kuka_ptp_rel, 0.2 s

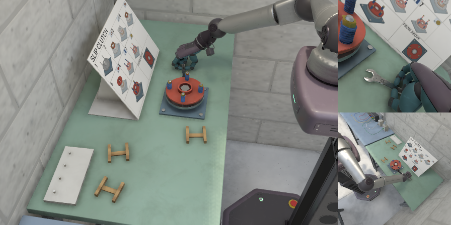R joints 86 109 66 64 -64 26 -49, 503 -382 857, 6 1 -100, 99 13 6, 2, tips 17 35 105, 18 60 109, 6 45 63, -10 43 56, -22 42 51. Torso joints 928. Base. Camera 360 815 1875, 12 -68 -73, -99 -17 0

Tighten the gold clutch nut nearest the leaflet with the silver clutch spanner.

PTP_REL {A1 0.00, A2 -0.03, A3 -0.05, A4 0.05, A5 -0.03, A6 -0.04, A7 0.08}
GRIP(6.8)
SET_thumb({thumb_x 0.0, thumb_y -1.6, thumb_z 0.5})
SET_index({index_x 0.0, index_y 1.2, index_z 0.0})
